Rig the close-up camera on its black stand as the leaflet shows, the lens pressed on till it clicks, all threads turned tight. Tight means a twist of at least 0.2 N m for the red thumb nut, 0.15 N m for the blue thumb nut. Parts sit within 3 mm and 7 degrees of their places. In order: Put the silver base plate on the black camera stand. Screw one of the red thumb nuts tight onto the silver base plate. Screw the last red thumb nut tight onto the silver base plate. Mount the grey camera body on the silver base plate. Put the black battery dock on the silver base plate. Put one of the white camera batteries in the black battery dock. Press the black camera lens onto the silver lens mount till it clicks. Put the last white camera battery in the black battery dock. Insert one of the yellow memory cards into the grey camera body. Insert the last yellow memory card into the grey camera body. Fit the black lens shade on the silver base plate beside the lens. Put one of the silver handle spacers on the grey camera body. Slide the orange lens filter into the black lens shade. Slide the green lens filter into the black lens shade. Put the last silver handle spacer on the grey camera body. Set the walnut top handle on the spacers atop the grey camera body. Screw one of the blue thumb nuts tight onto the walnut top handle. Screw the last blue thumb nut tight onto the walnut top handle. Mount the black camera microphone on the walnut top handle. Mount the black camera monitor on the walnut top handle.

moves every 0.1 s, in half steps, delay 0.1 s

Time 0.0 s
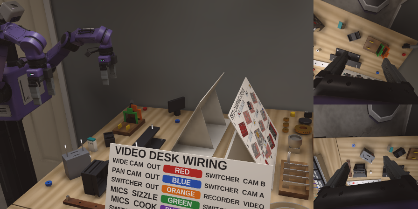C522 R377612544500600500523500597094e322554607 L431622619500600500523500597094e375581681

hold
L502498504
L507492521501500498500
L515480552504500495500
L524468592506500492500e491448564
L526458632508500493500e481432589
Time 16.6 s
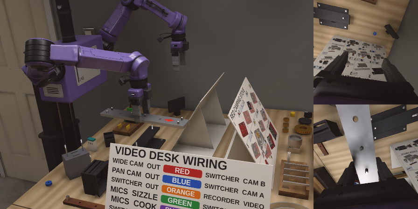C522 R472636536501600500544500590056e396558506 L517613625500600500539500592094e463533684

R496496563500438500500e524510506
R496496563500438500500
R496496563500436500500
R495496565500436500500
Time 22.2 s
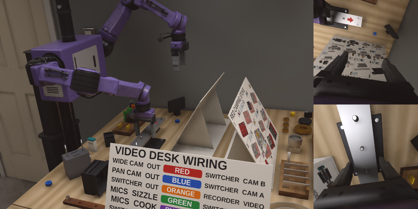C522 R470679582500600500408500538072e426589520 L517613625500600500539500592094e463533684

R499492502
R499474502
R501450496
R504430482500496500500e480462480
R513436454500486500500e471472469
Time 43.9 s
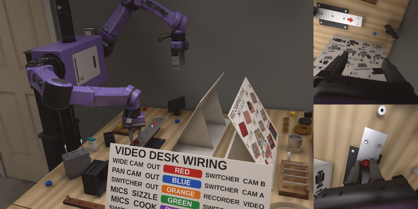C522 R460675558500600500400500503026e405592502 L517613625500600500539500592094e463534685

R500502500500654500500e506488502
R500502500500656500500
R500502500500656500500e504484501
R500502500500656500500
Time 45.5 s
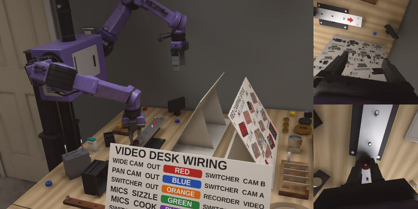C522 R460675558500600500600500497026e410580505 L517613625500600500539500592094e463533685

R500500500500450500510e495512496
R500500500500400500500e490522490
R500500500500358500500
R500500500500346500500e489524489
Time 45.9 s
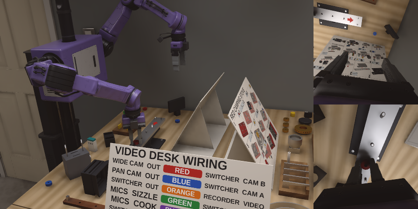C522 R460675558500600500598500518026e409581505 L517613625500600500539500592094e463533685

R500500500500344500500
R500500500500346500500e491526493
R500500500500346500500
R500500500500346500500e489526491
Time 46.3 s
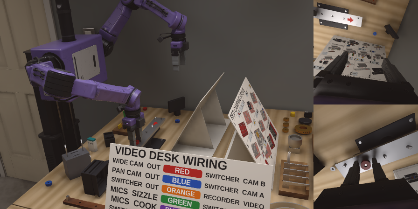C522 R460675558500600500539500592036e407586503 L517613625500600500539500592094e463533685

R500500500500344500500
R500498500500344500500e492524494
R500500500498346499500
R500500500498346499500e492524497
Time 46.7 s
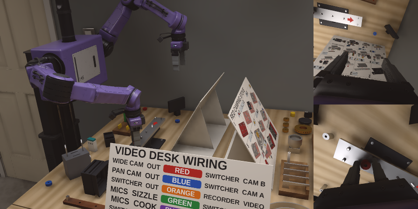C522 R460675558500600500462500593036e406588503 L517613625500600500539500592094e463533685

R500500500500346500500
R500500500500346500500e494522498
R500500500500346500500
R500500500500346500500e494520498
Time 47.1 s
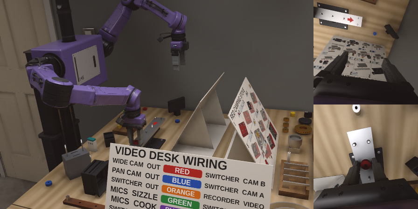C522 R460675558500600500404500529036e405592502 L517613625500600500539500592094e463533685

R500500500500344500500
R500500500500346500500e492518497
R500500500498346499500
R500500500500346500500e494516498
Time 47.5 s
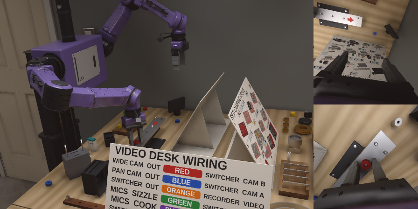C522 R460675558500600500417500444036e404594502 L517613625500600500539500592094e463533685

R500500500500344500500
R500500500500344500500e491522498
R500500500500346500500
R499500502500346500500e491522498
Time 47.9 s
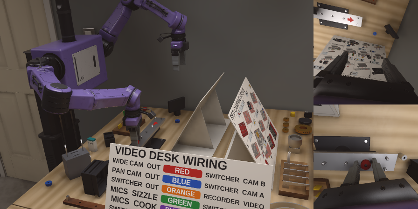C522 R461675558500600500492500400036e403597502 L517613625500600500539500592094e463533685

R500500500500346500500
R500500500500354500500
R500500500500394500500
Re496510499
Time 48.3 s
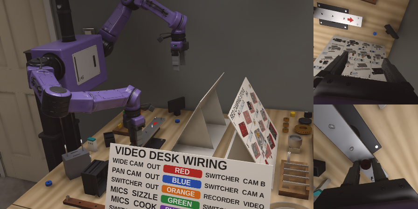C522 R460675558500600500571500430036e403599501 L517613625500600500539500592094e463533685

hold
hold
hold
hold
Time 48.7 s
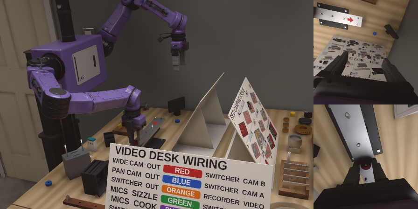C522 R460675558500600500587500450036e402601501 L517613625500600500539500592094e463533685

R500500500500550500465
R498500499500598500500
R498500499500638500500e503488500
R498500499500650500500
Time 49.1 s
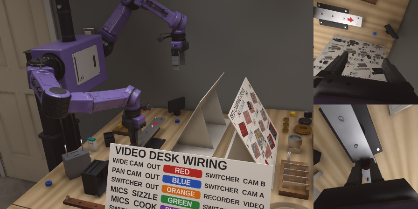C522 R460675558500600500574500433024e402600501 L517613625500600500539500592094e463533685

R498500499500654500500
R498500499500656500500e504488501
R500500500500656500500
R500500500501654498500
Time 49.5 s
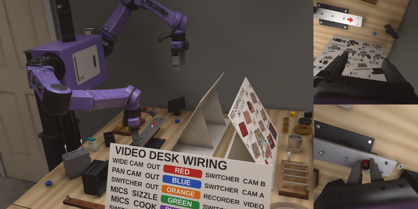C522 R460676558500600500485500401024e403597502 L517613625500600500539500592094e463533685

R500500500501654498500e504484501
R500500500501654498500
R500500500500654500500e501488498
R500500500500654500500
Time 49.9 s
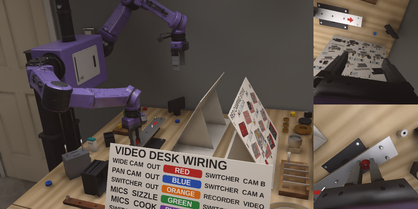C522 R460676558500600500414500450024e404594502 L517613625500600500539500592094e463533685

R500500500500654500500e503486500
R500500500500654500500
R500500500500654500500e506484502
R500500500500654500500e504484501
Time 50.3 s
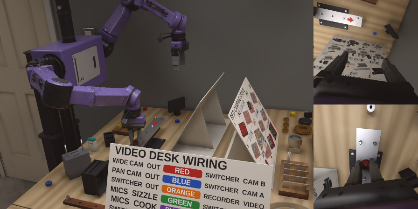C522 R460676558500600500403500524024e405592502 L517613625500600500539500592094e463534685

R500500500500656500500
R500500500500656500500e506486502
R500500500500654500500
R500500500500654500500e506486505
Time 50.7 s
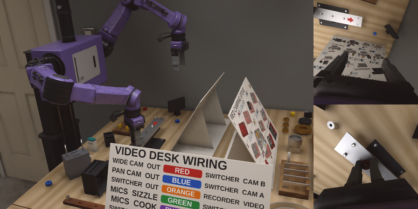C522 R460676558500600500468500595024e406588503 L517613625500600500539500592094e463533685

R500500500500654500500
R500500500500654500500e506482505
R500500500500654500500
R500500500500654500500e506480505
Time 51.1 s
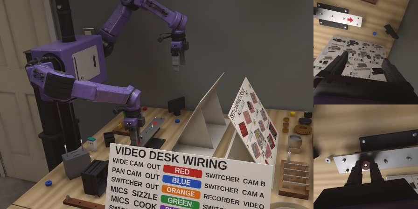C522 R460676558500600500553500585024e408585504 L517613625500600500539500592094e463533685

R500500500500656500500
R501500498500648500500e507480508
R501500498500606500500
hold
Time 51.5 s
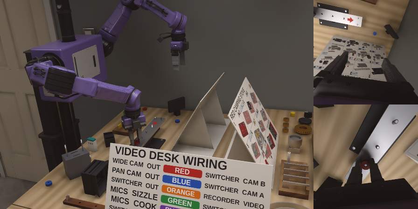C522 R460676558500600500599500514024e409581505 L517613625500600500539500592094e463534685

hold
R500500500500504500500
hold
hold
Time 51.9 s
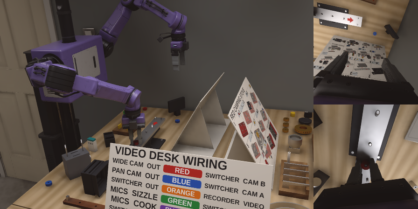C522 R460676558500600500600500498024e409581505 L517613625500600500539500592094e463534685

hold
R498500499500452500512e495512494
R498500499500404500500
R498500499500366500500e490524490
R500500500498354499500
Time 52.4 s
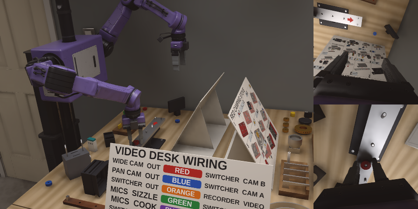C522 R460676558500600500598500519036e409582505 L517613625500600500539500592094e463533685

R500500500500352500500e492524494
R500498500500352500500
R500500500500352500500e491524493
R500498500500352500500
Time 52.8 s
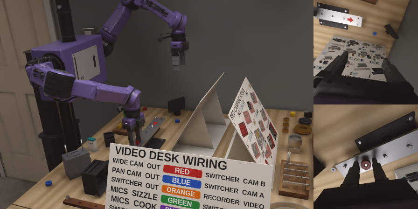C522 R460676558500600500542500591036e407586503 L517613625500600500539500592094e463533685

R500500500500352500500e494520495
R501500498498352499500e495520496
R500502500498352499500
R500500500498352499500e494522498
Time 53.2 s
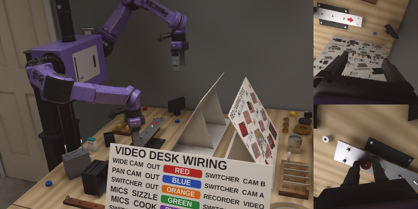C522 R460676558500600500459500591036e406589502 L517613625500600500539500592094e463533685

R500500500500352500500
R500500500500352500500e496522499
R500500500500352500500
R500500500498352499500e494520498
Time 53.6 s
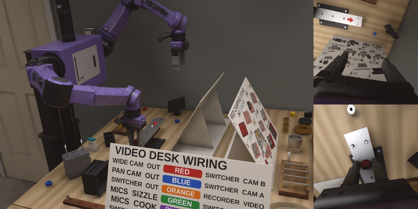C522 R460676558500600500404500529036e405592502 L517613625500600500539500592094e463533685

R500498500498352499500
R500500500498352499500e494516498
R499500502500352500500e494516498
R499500502500352500500
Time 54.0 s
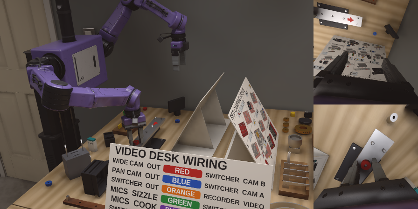C522 R460676558500600500410500456036e404594502 L517613625500600500539500592094e463533685

R500500500500352500500e492516497
R500500500500352500500
R500500500500352500500e493522499
R500500500500360500500
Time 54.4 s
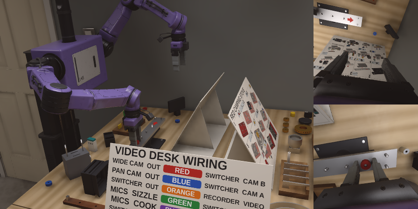C522 R460676558500600500474500404036e403597501 L517613625500600500539500592094e463534685

R500500500500398500500
hold
hold
hold
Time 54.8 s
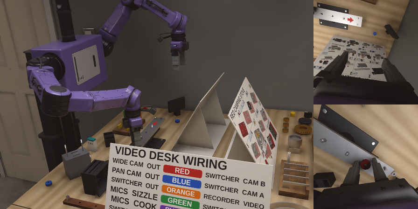C522 R460676558500600500537500407036e403599501 L517613625500600500539500592094e463533685

hold
R500500500500550500464e502500501
R500500500500598500500
R500500500500638500500e504490501
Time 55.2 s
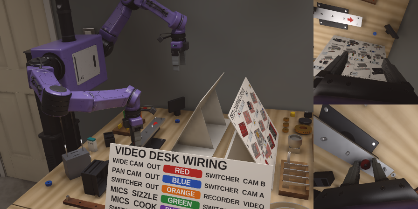C522 R460676558500600500534500406034e403599501 L517613625500600500539500592094e463533685

R500500500500650500500
R500500500500654500500e506488502
R500502500500654500500
R500502500500654500500e504488501
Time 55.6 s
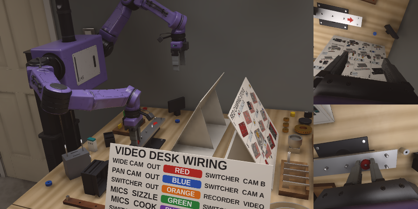C522 R460676558500600500445500416026e404596501 L517613625500600500539500592094e463533685

R500502500500654500500
R500502500500654500500e506486502
R500502500500654500500
R500502500500654500500e504484501
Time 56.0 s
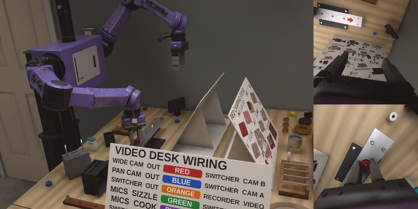C522 R460676558500600500401500489026e405593502 L517613625500600500539500592094e463533685

R500502500500654500500
R500502500500654500500e504486501
R500502500500654500500
R500502500500654500500e504490501
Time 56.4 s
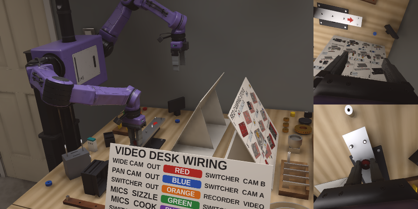C522 R460676558500600500429500570026e406590502 L517613625500600500539500592094e463534685

R500502500500654500500
R500502500501654498500e506486505
R500502500501646498500
R500502500501606498500
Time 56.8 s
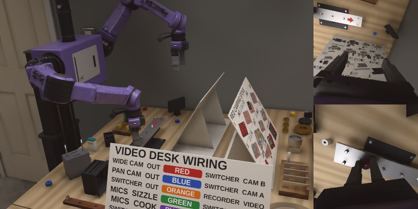C522 R460676558500600500509500600026e407587503 L517613625500600500539500592094e463533685

hold
R500502500500520500500
hold
hold
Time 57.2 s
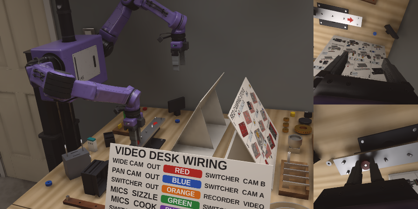C522 R460676558501600500542500591024e407585503 L517613625500600500539500592094e463533685

hold
R500502500500526500500e500504500
R500502500502544501500
R500502500502544501500
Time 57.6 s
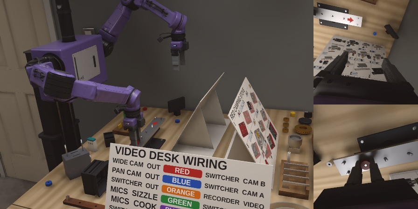C522 R460676558501600500551500586024e407586503 L517613625500600500539500592094e463533685

R500502500500528500500
hold
hold
hold
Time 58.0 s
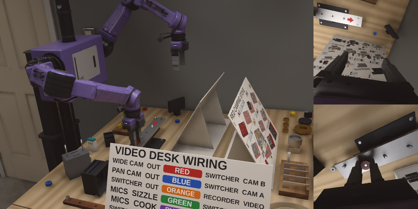C522 R460676558501600500559500580024e408585504 L517613625500600500539500592094e463533685

R500502500500528500500
R500502500502546501500e502498501
R500502500502546501500
R500502500502530501500
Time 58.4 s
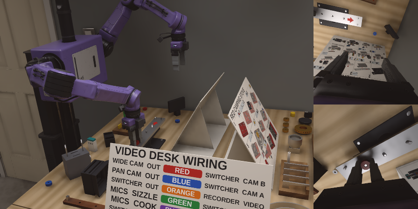C522 R460676558500600500570500572025e408585504 L517613625500600500539500592094e463533685

hold
R500502500500508500500
hold
hold
R500502500500528500500
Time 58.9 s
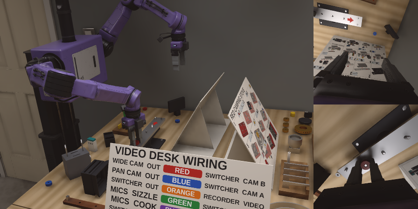C522 R460676558500600500575500566025e408584504 L517613625500600500539500592094e463533685

R500502500500548500500
R500502500500546500500e502496501
R500502500500530500500
hold
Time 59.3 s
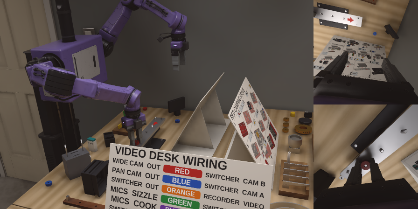C522 R460676558500600500586500551026e408584504 L517613625500600500539500592094e463533685

hold
hold
R501500498500502500513
hold
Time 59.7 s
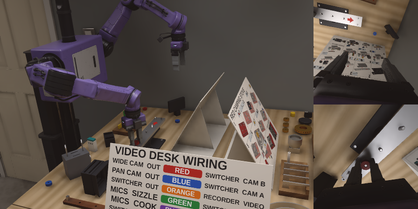C522 R460676558500600500588500548026e408584504 L517613625500600500539500592094e463533685

hold
R500500500
R499496502
R499480502
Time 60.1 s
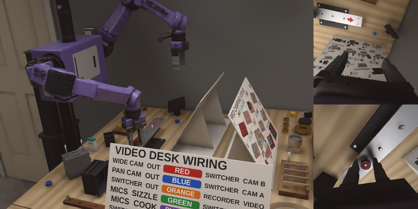C522 R460676558500600500588500548039e408584504 L517613625500600500539500592094e463533685

R498458496
R494432478e464468482
R486416456e441468472
R476412430
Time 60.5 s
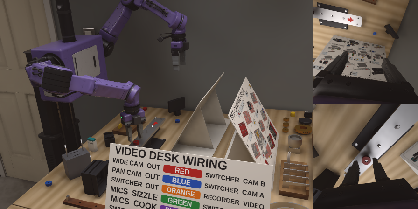C522 R460669556500600500588500548039e406581503 L517613625500600500539500592094e463533685

R470416411
R466422400
R466424397e389492470
R466424397e394502476
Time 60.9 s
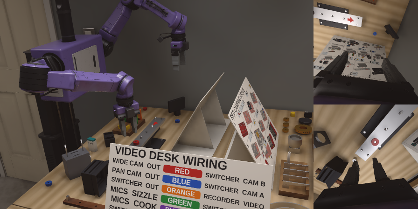C522 R455655542501600500588499548039e391576497 L517613625500600500539500592094e463533685

R466424397e399508483
R466422397e412510490
R466424397
R467428403
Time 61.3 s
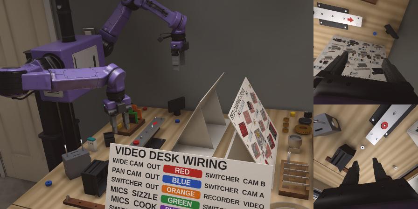C522 R449642526501600500588499548039e374577494 L517613625500600500539500592094e463533685

R472440409
R477470429
R483500446
R491516470
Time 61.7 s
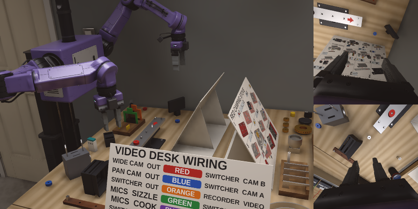C522 R445633512501600500588499548039e363579494 L517613625500600500539500592094e463533685

hold
hold
hold
hold
B496500500
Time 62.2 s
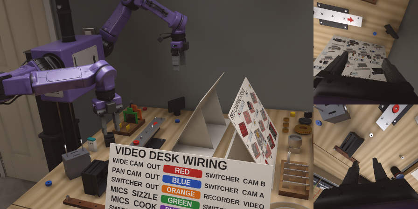C522 R444635509500600500588500548039e361580494 L517613625500600500539500592094e463533685

B486500500
B471500500
B456500500
B445500501
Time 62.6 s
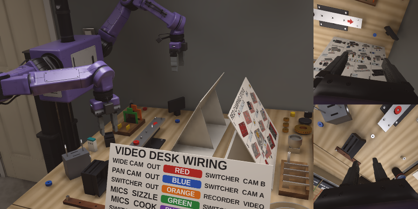C522 R438636511499600500588500547039e352580498 L511614627499600500539500592094e454533688

B439500501
B438500501
B442500500
R504502498 B450500500
